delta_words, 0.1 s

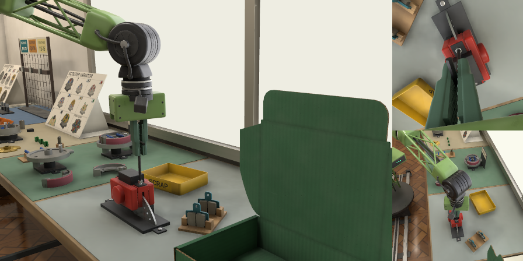R -127 243 853, -1 100 0, -89 -1 -46, 4. Base. Camera 395, 0 21 98, 100 2 0

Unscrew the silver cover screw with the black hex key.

R right 2 away 1 ccw 20 close 4 B500500500
